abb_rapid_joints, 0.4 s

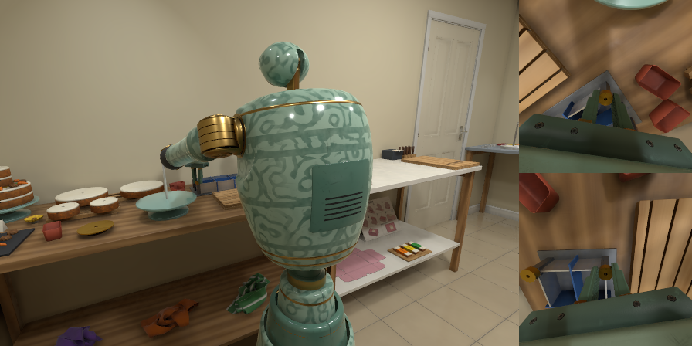R joints 80 2 -55 49 98 -126 160, 620 -70 921, 0 2 -100, -98 -20 0, 22. L joints 80 23 -58 62 107 -127 -151, 619 215 923, 0 1 -100, 73 68 0, 22. Torso joints 295. Base. Camera -572 416 1222, 89 -40 -22, -42 -91 -3
T_ROB_R: MoveAbsJ [80.4,1.8,-54.5,48.7,97.6,-125.6,159.9], vmax, fine, tool0;
T_ROB_R: g_MoveTo 22.3;
T_ROB_L: MoveAbsJ [79.5,22.6,-58.2,61.6,107.1,-126.7,-150.8], vmax, fine, tool0;
T_ROB_L: g_MoveTo 22.3;
Set_torso [295.0];
Set_base [0.0,0.0,0.0];

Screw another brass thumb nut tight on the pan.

T_ROB_R: MoveAbsJ [80.0,1.0,-52.6,48.1,96.4,-126.9,117.2], vmax, fine, tool0;
T_ROB_R: g_MoveTo 36.3;
T_ROB_L: MoveAbsJ [82.8,24.1,-65.0,61.4,110.2,-122.1,-109.7], vmax, fine, tool0;
T_ROB_L: g_MoveTo 36.3;
